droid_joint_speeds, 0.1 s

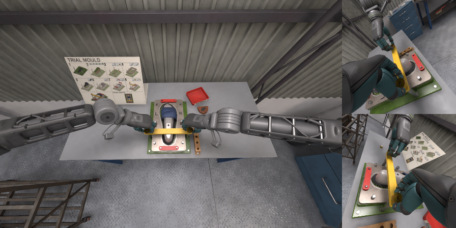R joints 103 56 -119 129 73 -36 20, 413 -95 130, 0 0 -100, 50 87 0, 22, tips 14 26 124, 24 63 125, 6 62 125, -11 43 55. L joints 99 59 -113 122 104 -41 -31, 409 121 131, 0 0 -100, -11 99 0, 22, tips 15 -28 124, 24 -65 126, 5 -65 125, -10 -43 56. Torso joints 345. Base. Head 0 63. Camera 223 0 677, 45 0 -89, 0 -100 0

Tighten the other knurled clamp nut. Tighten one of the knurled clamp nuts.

[-0.16, 0.02, 0.18, 0.19, -0.76, -0.42, 1.27, 0.93, 0.000, 0.000, 0.000, 0.000, 0.000, 0.000, 0.000, 0.000, 0.000, 0.000, 0.000, 0.000, -0.32, -0.40, 0.41, -0.61, 0.87, -1.01, -1.96, 0.92, 0.000, 0.000, 0.000, 0.000, 0.000, 0.000, 0.000, 0.000, 0.000, 0.000, 0.000, 0.000, -0.002, 0.000, 0.000, 0.00, 0.00, 0.00]
